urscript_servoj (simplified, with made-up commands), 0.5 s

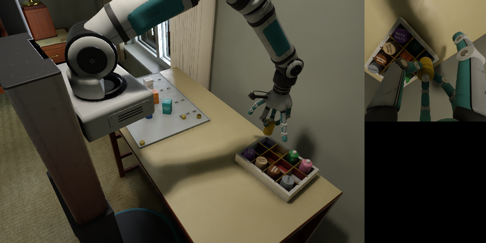R joints 22 58 81 1 41 -14, 630 -226 164, 0 1 -100, 99 -15 0, 32, tips 0 -24 146, 89 -29 145, 14 20 146, -14 19 146, -100 -32 140. Torso joints 899. Base. Camera -123 -594 799, 48 60 -64, 78 -62 0
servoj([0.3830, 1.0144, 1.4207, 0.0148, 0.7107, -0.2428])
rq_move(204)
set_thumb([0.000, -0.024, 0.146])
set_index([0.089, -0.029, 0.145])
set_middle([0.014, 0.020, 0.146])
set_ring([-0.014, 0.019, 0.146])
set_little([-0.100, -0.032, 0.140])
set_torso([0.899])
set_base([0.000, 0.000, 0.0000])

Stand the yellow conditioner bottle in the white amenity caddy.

servoj([0.4717, 1.1052, 1.2344, 0.0066, 0.8029, -0.3241])
rq_move(228)
set_thumb([0.000, -0.008, 0.138])
set_index([0.090, -0.029, 0.145])
set_middle([0.006, 0.008, 0.140])
set_ring([-0.006, 0.008, 0.140])
